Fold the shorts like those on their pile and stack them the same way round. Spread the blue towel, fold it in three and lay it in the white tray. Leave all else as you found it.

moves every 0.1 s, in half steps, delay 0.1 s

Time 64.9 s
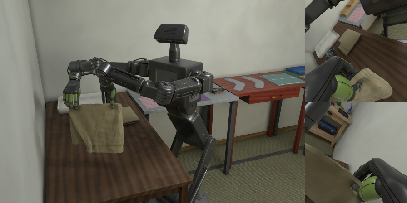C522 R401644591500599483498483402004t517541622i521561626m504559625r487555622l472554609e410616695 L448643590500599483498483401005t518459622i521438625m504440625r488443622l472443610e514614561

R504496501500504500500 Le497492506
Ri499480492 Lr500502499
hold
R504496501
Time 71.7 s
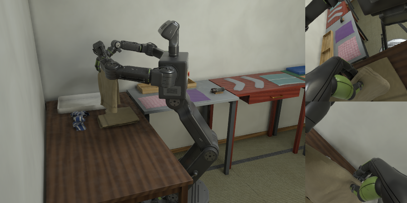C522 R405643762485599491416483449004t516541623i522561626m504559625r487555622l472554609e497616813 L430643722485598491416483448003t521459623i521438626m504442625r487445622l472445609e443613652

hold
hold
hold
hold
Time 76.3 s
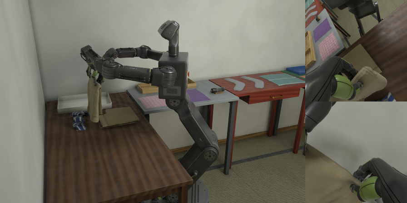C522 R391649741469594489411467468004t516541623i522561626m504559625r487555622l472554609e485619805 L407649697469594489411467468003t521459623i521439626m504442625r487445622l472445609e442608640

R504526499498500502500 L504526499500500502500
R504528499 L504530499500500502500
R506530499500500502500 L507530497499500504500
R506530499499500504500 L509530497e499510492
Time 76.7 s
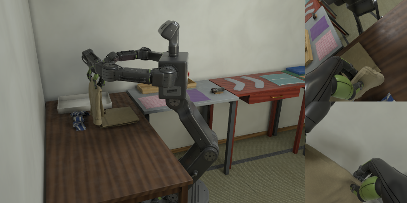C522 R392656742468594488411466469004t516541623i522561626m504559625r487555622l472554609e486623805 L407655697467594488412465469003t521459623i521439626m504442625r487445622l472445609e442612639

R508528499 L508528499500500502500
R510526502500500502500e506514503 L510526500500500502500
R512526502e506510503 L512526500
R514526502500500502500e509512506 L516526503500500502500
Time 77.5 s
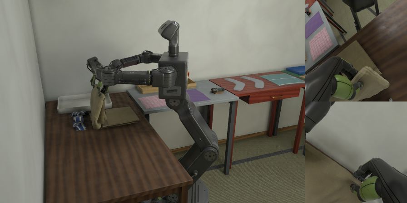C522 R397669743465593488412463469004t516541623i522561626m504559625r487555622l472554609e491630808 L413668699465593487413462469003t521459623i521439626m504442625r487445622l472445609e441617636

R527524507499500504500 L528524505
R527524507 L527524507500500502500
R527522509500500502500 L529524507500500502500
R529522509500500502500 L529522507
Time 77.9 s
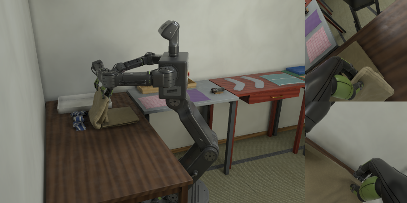C522 R403675745463592487413461469004t516541623i522561626m504559625r487555622l472554609e496634811 L418674701463592486413461469003t521459623i521439626m504442625r487445622l472445609e441620635

R531522507499500504500 L530520505499500504500i499518494
R531520507 L532520505
R533518510499500504500 L533518508499500504500t498476489
R533516510497500506500 L535518508499500504500i499518493m500508497
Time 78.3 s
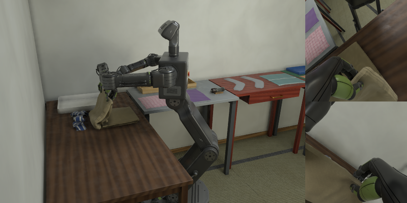C522 R409680748461591487414459469004t516541623i522561626m504559626r487555622l472554609e502637814 L425679703461591486414459470003t521459623i521439626m504442625r487445622l472445609e441623635

R535518510497500506500 L537518508499500506500r501502500
R535518510499500504500 L537518508499500506500t498475488i500519493l500501500
R535518510499500504500 L535516508499500504500i500519493
R535518510499500506500 L535518508499500504500m501508496r500502499
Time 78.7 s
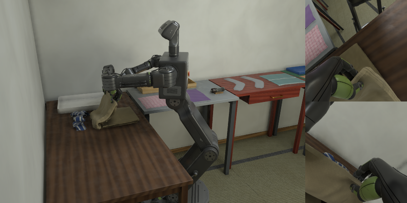C522 R416684750458590485416456470004t516541623i522561626m504559626r487555622l472554609e510640817 L432683705458589485416455470003t521459623i521439626m503443625r488446622l472446610e441625635

R533520510499500506500 L535520508497500506500
R533522510497500506500 L535520510497500506500
R535524510 L535522510499500504500
R539526511499502506500 L539526509499500504500
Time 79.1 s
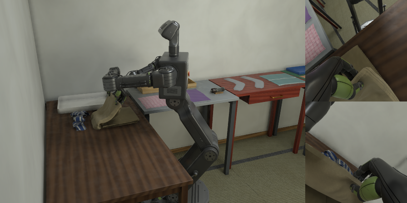C522 R423689752455588483418452470004t516541623i522561626m504559626r487555622l472554609e518643818 L439688708455588483417452471003t521459623i521439626m504443625r487446622l472446609e441627638

R539526511499502506500 L541528509499500506500
R539528511499500506500 L539528509499500506500
R536528512497500506500e536506502 L537526508499500506500
R532524512497500506500 L533524508497500506500
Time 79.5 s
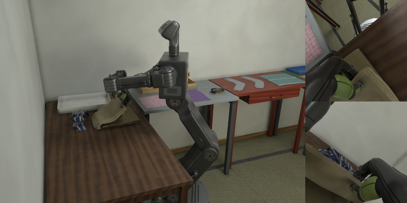C522 R431695755451586483419448471004t516541623i522561626m504559626r487555622l472554609e527646819 L447694711451586483419448471003t521459623i521439626m504443625r487446622l472446609e442630642

R527520509 L529520507
R519516505500500502500 L522514504500500502500
R512508502500500502500 L514508500500500502500
R506502501 L508502499
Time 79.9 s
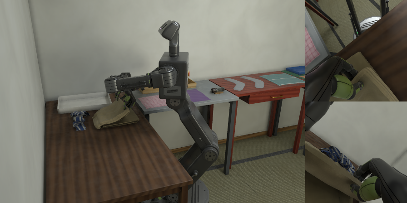C522 R436699757449584481421446472004t516541623i522561626m504559626r487555622l472554609e534647819 L452698713449584482421446472003t521459623i521439626m504443625r487446622l472446609e443633645

hold
hold
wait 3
R506502501500502502500 L506502499
R511506504 L512506500500500502500
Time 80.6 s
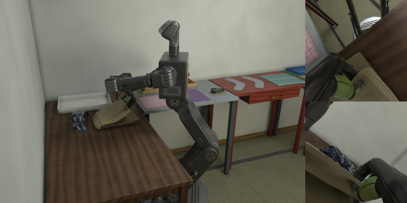C522 R436700757449584481421446472004t516541623i522561626m504559626r487555622l472554609e534647819 L452699713449584482421445472003t521459623i521439626m504443625r487446622l472446609e443633646

R519512507499500504500 L518512503499500504500
R523518510499500506500 L523518508499500506500
R526524513499500506500 L529524511499500506500
R528524513499500506500 L531524511497500506500
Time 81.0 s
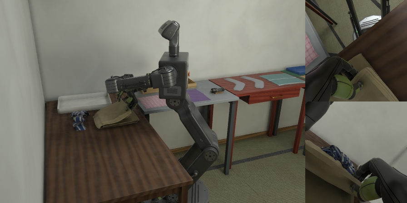C522 R440703759447583481422443472004t516541623i522561626m504559626r487555622l472554609e539649819 L455702714447582481422443473003t521459623i521439626m504443625r487446622l472446609e444635649

R527522511499502506500 L529522509497500506500
R525520510497502506500 L525520506
R521516510497500506500e531518487 L521518506499500504500
R519516509499500504500e526514488 L519516505499500506500e509524516
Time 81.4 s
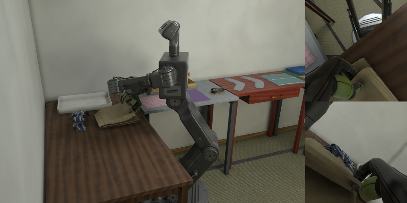C522 R445708761443580480425440473004t516541623i522561626m504559626r487555622l472554609e547653816 L461707717444580480424440474003t521459623i521439626m504443625r487446622l472446609e445638655

R517514509499502504500 L519514505e512530514
R517514507499502504500 L517514505499500504500e512528512
R515512507499500504500 L516512503499500504500e512526512
R511510506499500504500e509502497 L514510502497500504500e512526510
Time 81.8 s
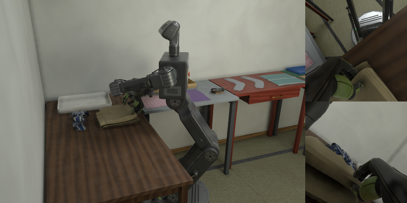C522 R449712763441578479426438474004t517541623i522561626m504559626r487555622l472554609e552655814 L464711719441578480426437474003t521459623i521439626m504443625r487446622l472446609e448643658

R510506504499500504500 L510508502e511524508
R508502501 L508504499500498502500e510520504
R504500501
L503500496500500500500
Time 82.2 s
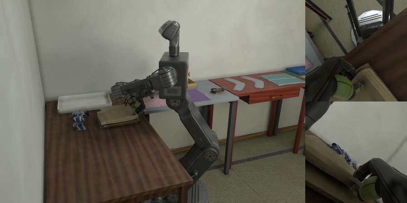C522 R451714764440577478428436474004t517541623i522561626m504559626r487555622l472554609e553655814 L466713720439577478428436474003t521459623i521439626m504443625r487446622l472446609e450648659

hold
L503498496
hold
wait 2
Rt501518492i498484494m501493497r501498499l500501500 Lt497481492i499515495m500506497r500501500l500499500e502508498
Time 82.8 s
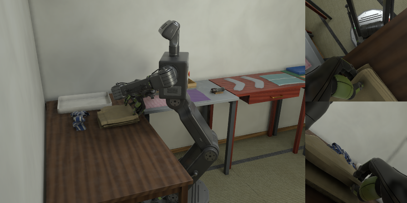C522 R451714764440577478428436474004t517541623i522561626m504559626r487555622l472554609e553655814 L466713720439577479428436475003t521459623i521439626m504443625r487446622l472446609e450649659

Rt499504499i499493498m500498499r500503499l500506500 Lt495496498i500506498m500500499r500496500l500494500
Rt499494501i499499499m500501500r500505499 Lt495506501i500501499m500497500r500493499l500495499e507518497
Rt498492501r500505499l500506500 Lt495507501i501501499m501497500l500494500
R502496498t498494501i499500499 Lt496506501r501496499l500495500
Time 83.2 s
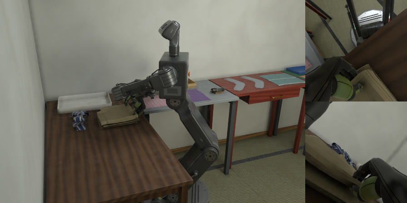C522 R451714765439577479428436474008t516538624i521560626m504561626r487558622l472559609e553655814 L466713720439577478428436475008t518462624i521439626m504440625r487442622l472442609e451651658

Rt499493500i500503499m500503499r500504500l501505500 L500496498t497507500i500497500m500496500r500496500l500494500e504506503
Ri500503500 L502496498t498506500m500497500e506512501
R503496496t500495500i500505500m500505500r500505500l500506500 Lt500505500i500495500m500496500r500495500l500495500e507516497
R503494496t500498500 L502496498t501502500m500497500l500496500
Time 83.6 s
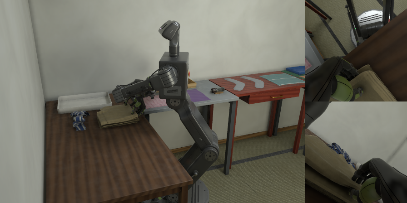C522 R451714765439577479428436474019t515529624i521563625m504563625r487563621l473565610e553655814 L467713720440577478428436475019t514471624i521437625m504436625r487436621l472435609e451653658

R504494499t500496500i500506500m500505500r500506500l500506500 L504496499t501504500i500495500m500495500r500495500l500494500e508516501
R504494499m500504500 L506494501t501503500i500496500e510520502
R504494499t500495500i500505500m500505500r500505500l500505500 Lt501504500i500495500m500495500r500496500l500495500e510516502
R504494499i500504500m500504500r500504500l500504500 L504494499t500504500i500496500m500496500r500496500l501496500
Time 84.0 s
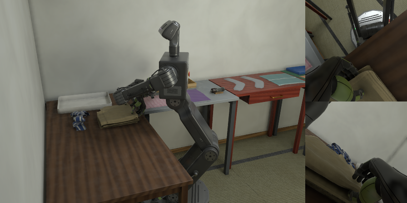C522 R451713765439577479428436474029t514525624i521569625m504569625r487569621l472571610e554654815 L467712720440577478428436474029t515475624i521432625m504431625r487431621l472429609e453656658

R506496499t501495500i500505500m500505500r500505500l500505500 L504494499t500505500i500495500m500495500r500495500l501496500
R507496497t501496500i500504500m500504500r500504500l500504500 L506494499t500505500i500496500m500496500r500495500l500496500
R506494499t500496500i500504500m500504500r500504500l500504500 L508494501t500504500i500496500m500496500r500496500l500496500
R510492502500500498500 L510494502500500498500
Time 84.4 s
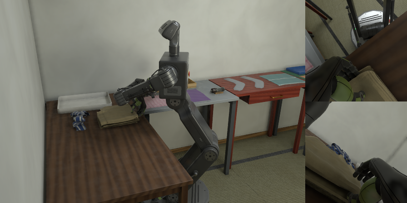C522 R452713765439577479428436474040t515519624i521574625m504574625r487575621l472577610e554653815 L468711720440577478428436474040t515480624i521426625m504426626r487425621l473424609e454657658

R516490503501500494500t500497500i500502500m500502500r500502500l500502500 L514492502503500496500t500503500i500498500m500498500r500498500l500497500
R522488504503500492500t500498500 L522490504503500496500t500502500
R526488504503500492500t500498500i500502500m500502500r500502500l500502500 L529490507501500496500t500502500i500498500m500498500r500498500l500498500
R528488505503500492500 L531488507501500496500
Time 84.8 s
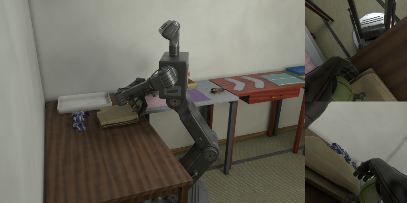C522 R455711766442579479426439473046t515516624i521577625m504577625r487578621l472580610e554648817 L471710721441578479427437474046t515484624i521423625m504423626r487422621l472420609e454657659

R527486507503500492500t500498500i500502500m500502500r500502500l500502500 L527486507503500496500t500502500i500498500m500498500r500498500l500498500
R521484506503500492500 L522484504503500496500l500499500
R514480502501500492500 L516482503501500494500
R504472499504502490500 L508474499503498492500
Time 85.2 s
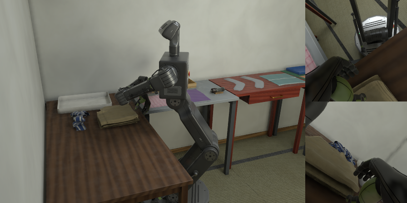C522 R461709768447583481422444472050t515514624i521579625m504579625r487580621l472582610e553637821 L476707723443580480425440473050t515486624i521421625m504421626r487420621l472418609e455658661

R499462496504502487500 L503464496504496489500
R497450493505502485500 L499454494504494489500e483478491
R495442495505502485500 L499446492504494489500e477460492
R495440495504502487500 L500444490506494489500e475452490
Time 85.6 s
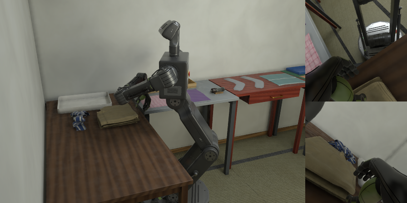C522 R461701768454588484417452472050t515514624i521579625m504580625r487580621l472582610e546624823 L478701723450584481421446470050t515486624i521421625m504420626r487420621l472418609e453655660

R495442495504502487500e450402493 L501448492506494489500e476454488
R497456495504502487500 L501458492504494489500e482464489
R499470496504502487500 L501470494504494489500e488476490
R499482496503502492500 L500484498
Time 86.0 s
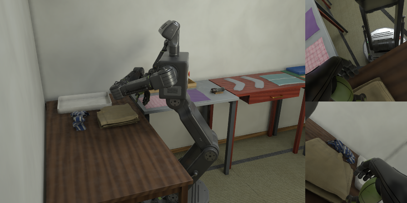C522 R460690768464592488412462472050t515514624i521579625m504580625r487580621l472582610e536604822 L478690722458589482418455464050t515486624i521421625m504420626r487420621l472418609e448646657

L500492498500498498500
hold
R502498498500500500500
hold
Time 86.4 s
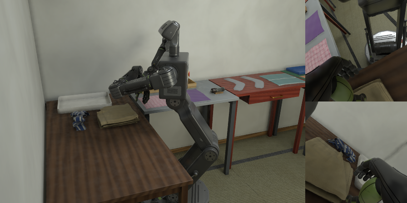C522 R460688768467594490410465472050t515514624i521579625m504580625r487580621l472582610e533599821 L478688722461591482418458462050t515486624i521421625m504420626r487420621l472418609e447644656

hold
hold
R500500498 L500500498
R500500498 L500502498
hold
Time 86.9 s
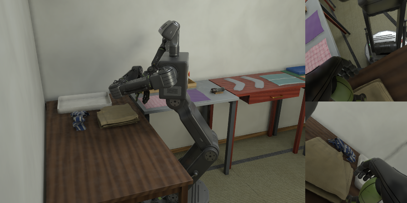C522 R460689768467594490410466472050t515514624i521579625m504580625r487580621l472582610e533599821 L478689722461590482418457462050t515486624i521421625m504420626r487420621l472418609e447645656

hold
hold
Re513512504
Re527526507
R500498498e535534508
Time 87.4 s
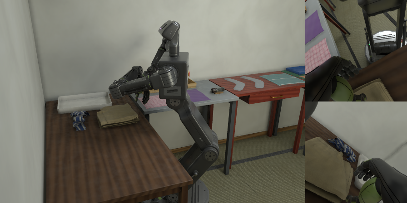C522 R460689768467594490410466472050t515514624i521579625m504580625r487580621l472582610e534600821 L478689722461590482418457462050t515486624i521421625m504420626r487420621l472418609e448645656

Re535534508
Re532532505
Re526532502
Re524528502
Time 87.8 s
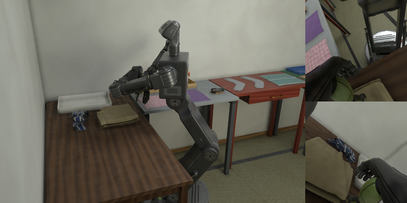C522 R460689768467594490410465472050t515514624i521579625m504580625r487580621l472582610e541607823 L478689722461590482418457462050t515486624i521421625m504420626r487420621l472418609e448645656

Re520522501
Re518520501
Re514516500
R501498496e514518500
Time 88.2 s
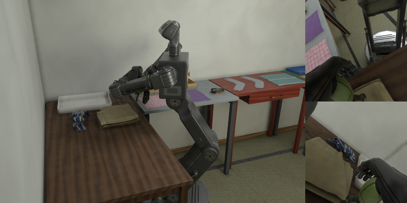C522 R460689768467594490410466472050t515514624i521579625m504580625r487580621l472582610e546612823 L478689722461590482418457462050t515486624i521421625m504420626r487420621l472418609e448645656

Re512516500
hold
Re506508499
hold
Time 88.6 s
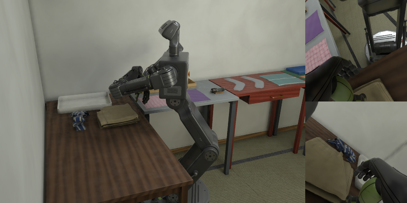C522 R460689768467594490411465472050t515514624i521579625m504580625r487580621l472582610e548615823 L478689722461590482418457462050t515486624i521421625m504420626r487420621l472418609e448645656

hold
hold
hold
R499496496500498502500 L499498496502486498500
